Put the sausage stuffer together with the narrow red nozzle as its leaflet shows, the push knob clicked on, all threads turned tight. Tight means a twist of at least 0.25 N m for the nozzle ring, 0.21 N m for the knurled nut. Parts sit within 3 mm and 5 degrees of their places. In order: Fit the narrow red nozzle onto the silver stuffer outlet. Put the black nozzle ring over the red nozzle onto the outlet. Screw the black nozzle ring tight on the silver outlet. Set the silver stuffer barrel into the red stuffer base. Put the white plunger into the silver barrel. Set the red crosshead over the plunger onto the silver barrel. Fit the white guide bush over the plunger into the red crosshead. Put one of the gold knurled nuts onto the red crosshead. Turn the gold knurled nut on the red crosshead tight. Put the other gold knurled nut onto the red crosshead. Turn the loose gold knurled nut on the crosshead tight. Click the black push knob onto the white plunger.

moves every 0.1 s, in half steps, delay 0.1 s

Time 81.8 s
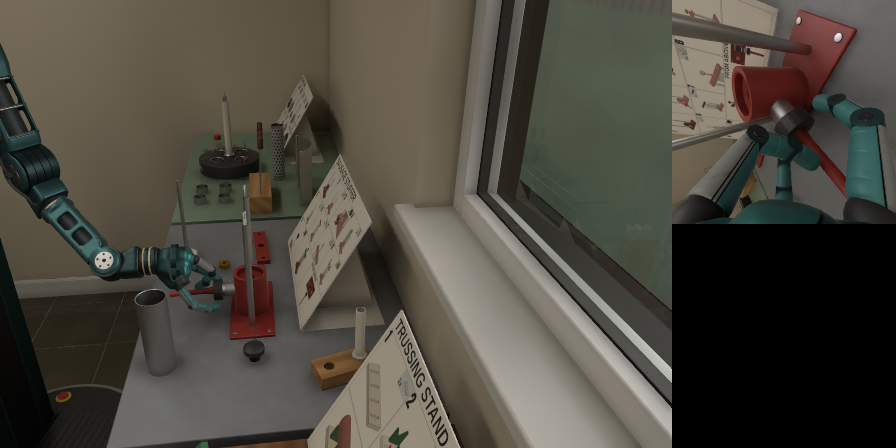C527 R435676513575562524435576508065t500529607i540523653m460523653e338611525

R496500520416500488500
R499502517418500488500
R499506515416500488500
R498510513416500488500
R498510513418498489500
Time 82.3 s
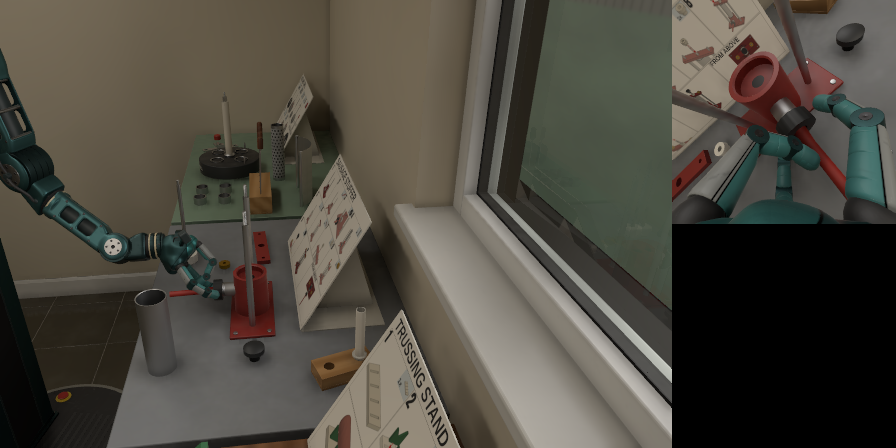C527 R434677516581554478442566452065t500529607i540523653m460523653e329614535

R499508509431498489500
R500508506449500492500
R501504502472500497500
R502500499489500499500
hold
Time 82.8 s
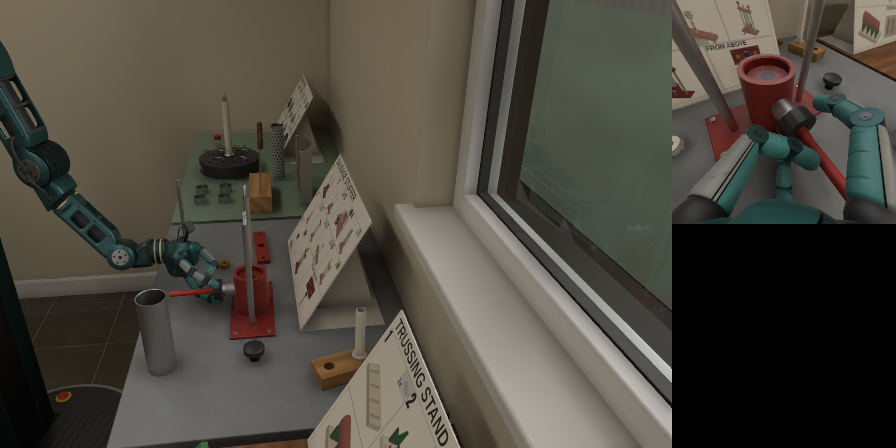C527 R434678518584534458446542427065t500529607i540523653m460523653e338612536

hold
Ri493496500m508495500
Rm507496500
Ri493496500m507496500
Ri493496500m507496500
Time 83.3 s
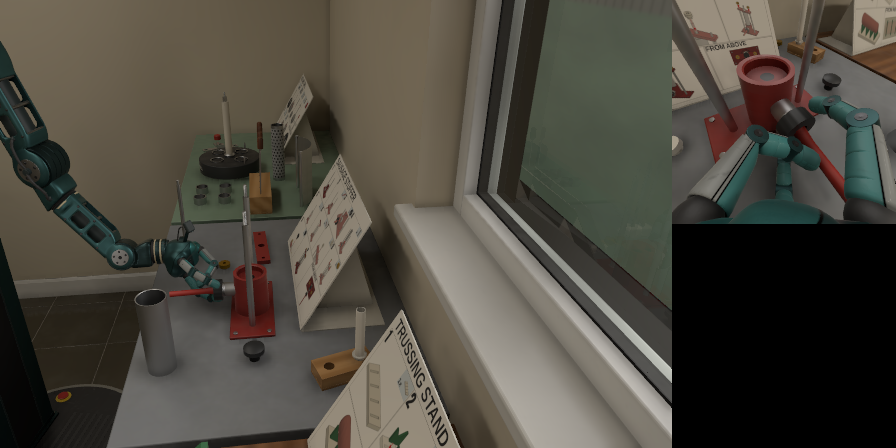C527 R434678517584534458446542427056t500529607i535520653m465520653e338612536

Ri493496500m507496500
hold
Ri493496499m506496499
Ri492495498m509495497
Ri491495497m509495497
Ri491495497m509495497
Rm509495497
Ri491495497
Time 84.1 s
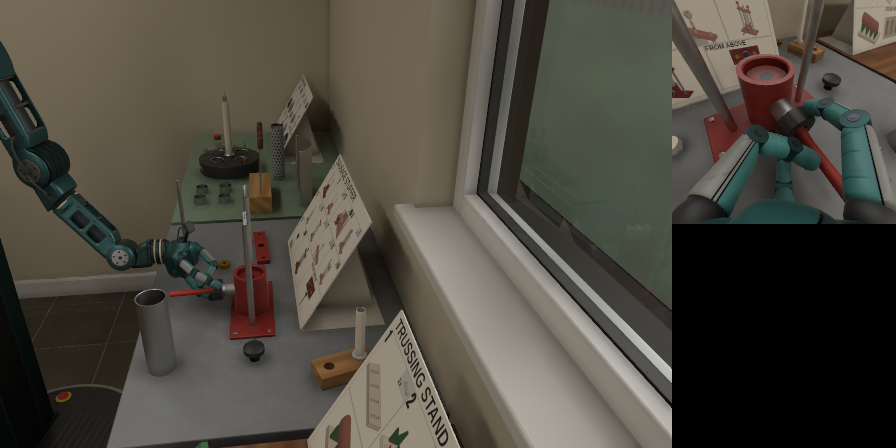C527 R434678517584534458446542427049t500529607i530517653m470517653e338612536

R501498502503500501500
R500496500518500502500
R501494496535500505500
R501492491557500506500
R501490489575500509500
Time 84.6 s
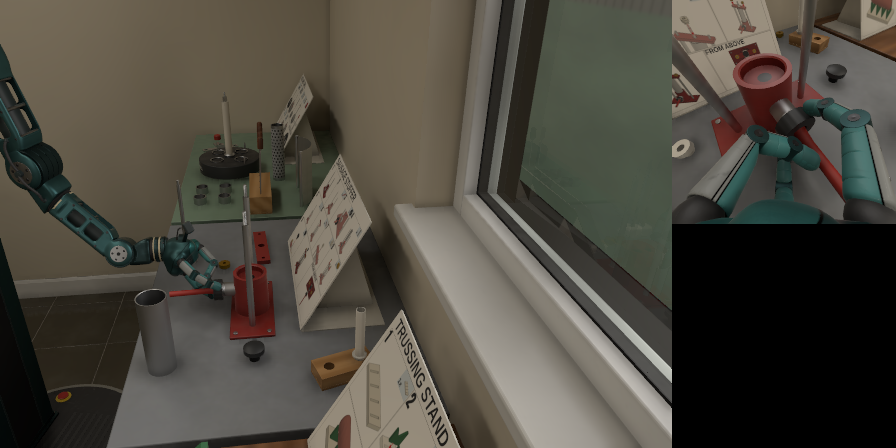C527 R434677517583543464445552435048t500529607i530517653m470517653e333613536

R502490487584500510500
R503492484584500512500
R502494482584500512500
R502496482584500512500
R502500482584502512500
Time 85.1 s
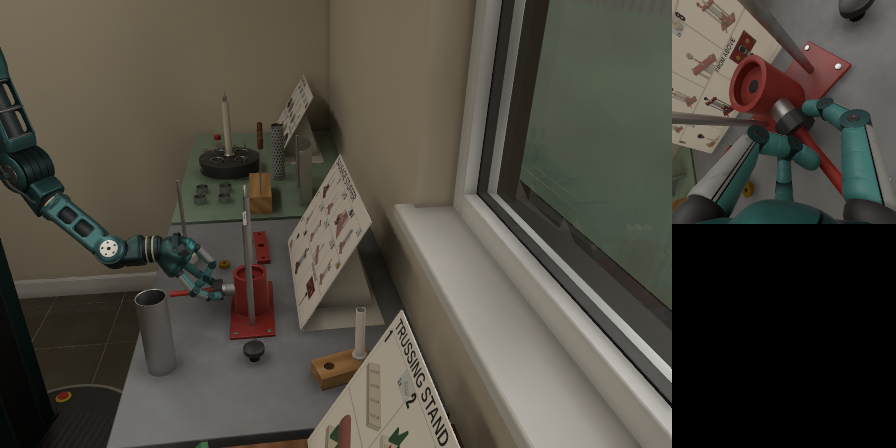C527 R435676514578563505439577484048t500529607i529517652m470518653e330614532

R503502484580502511500
R502504487565500510500
R501502491546500506500
R501500496524500502500
hold
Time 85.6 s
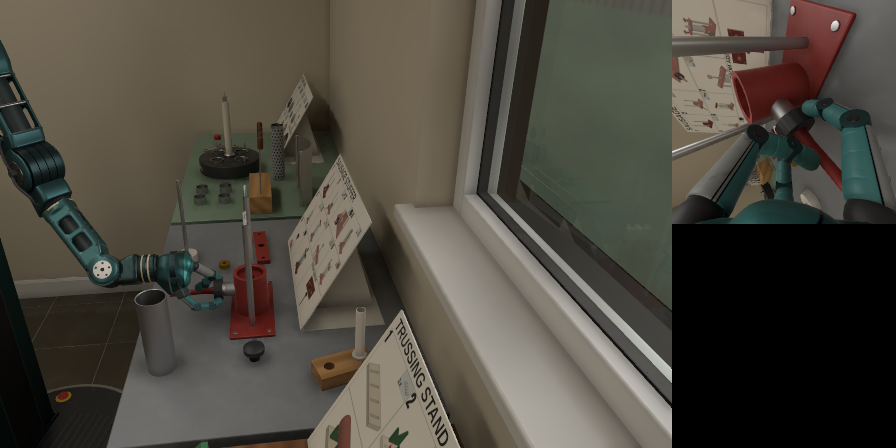C527 R435676512573557538433570525048t500529607i529517652m470518653e343607520

hold
hold
Ri507504500m493504500
hold
R500500500501500502500i507504500m492505501
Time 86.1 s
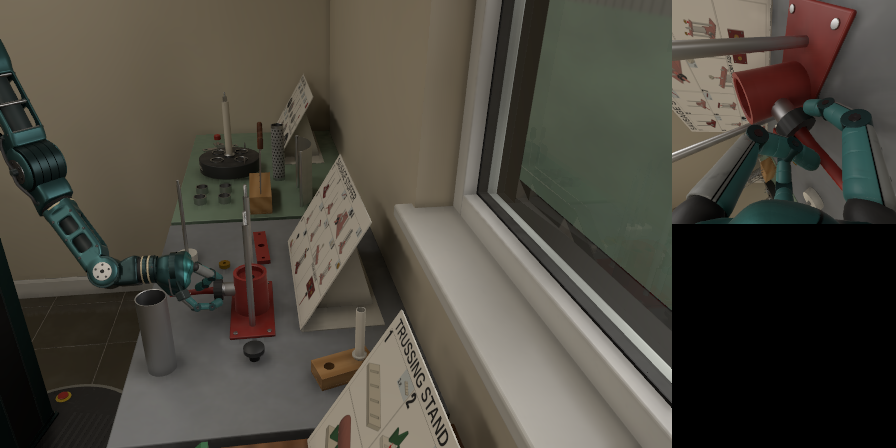C527 R435676512573555540433569528052t500529607i532518653m468519653e345606518

Ri507504500m493504500
hold
Rm498501499
hold
hold
hold
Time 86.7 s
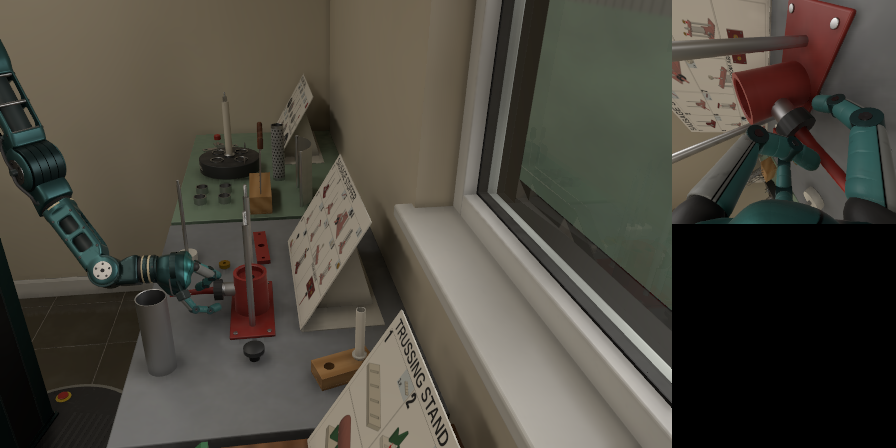C527 R435676512573556540432568528064t500529607i540523653m460523653e345607518

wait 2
R499500503484500497500
R497498505468500494500
R496496512447500493500
R497494516429502490500
R498498520420502489500
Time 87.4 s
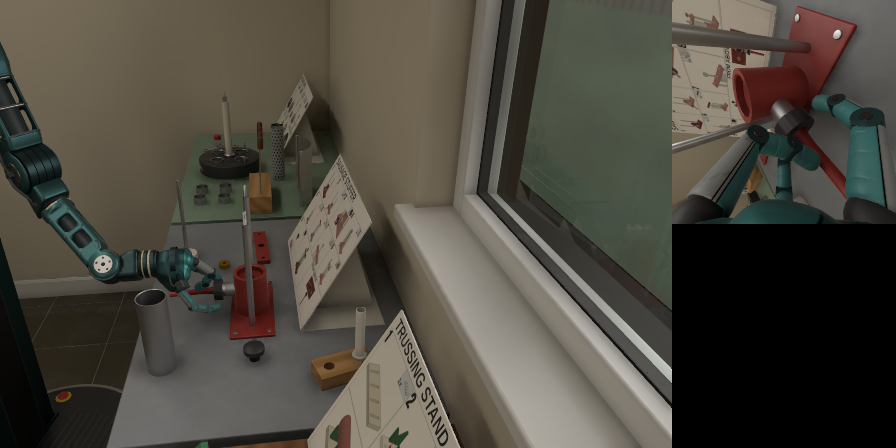C527 R435676513575561528435575513064t500529607i540523653m460523653e338611525

R498500520418500488500
R499502517418500488500
R499506515416500488500
R496510514416500490500
R498510513418500489500
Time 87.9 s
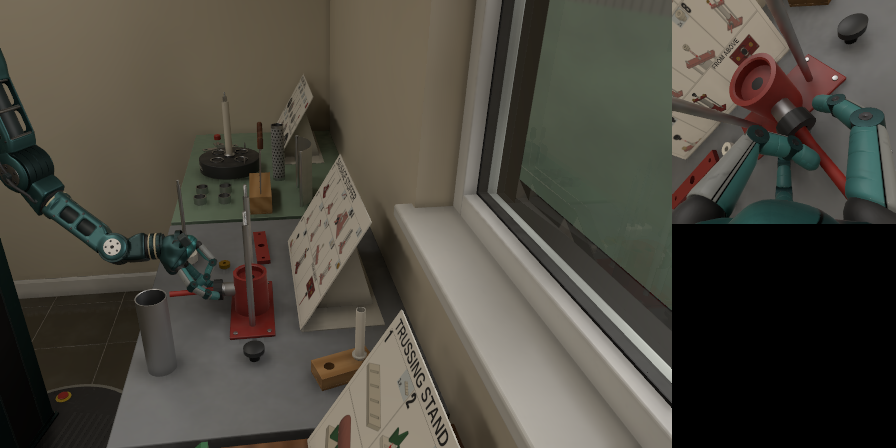C527 R434676516581556482442570458064t500529607i540523653m460523653e329614535

R499508511432500491500
R500506506449500494500
R501504502473500496500
hold
R500500500498498501500
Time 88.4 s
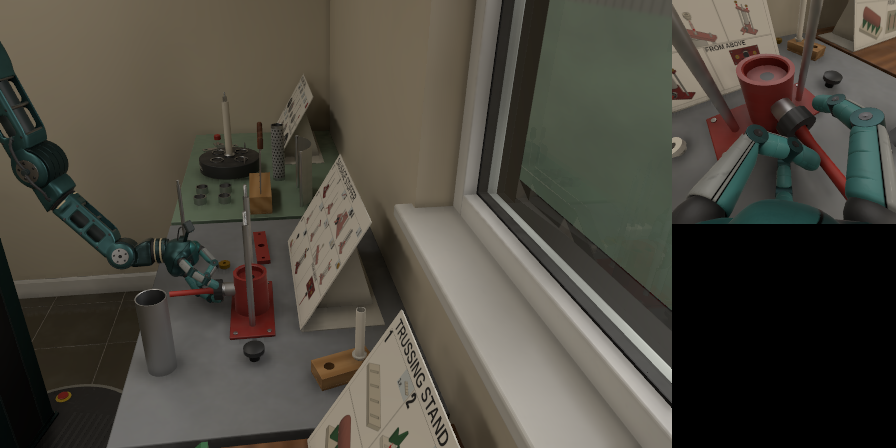C527 R434678518584535458446543428064t500529607i540523653m460523653e337612536

R500498500
R500500500500500500500
hold
hold
R500500500i493496500m508496500
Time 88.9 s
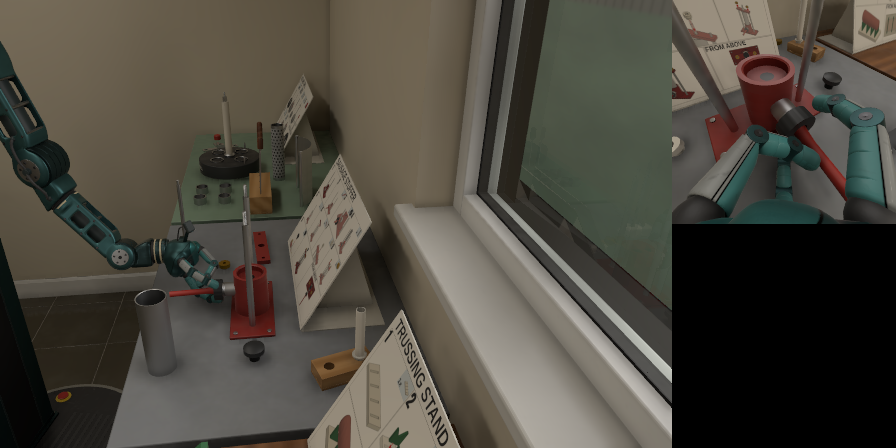C527 R434678518584535458446543428064t500529607i540523653m460523653e338612536

Rm507496500
Rm507496500
Ri494496500m507496500
Ri494496500m507496500
Ri494497500
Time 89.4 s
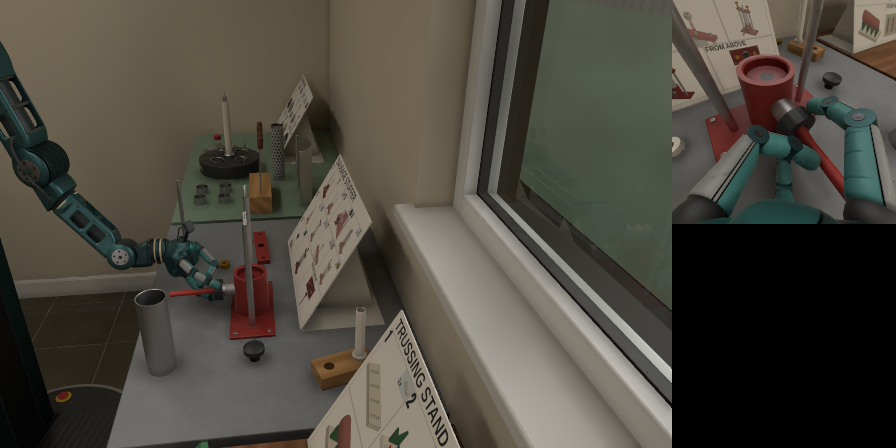C527 R434678518584535458446543428053t500529607i533519653m468519653e337612536

Ri493496499m504497499
Ri493496499m507496498
Ri492495498m509495497
Ri491495498m509495497
Ri491495497m509495497
Rm509495497
R500500500502500499500
R501496497516500503500
R501494496535500505500
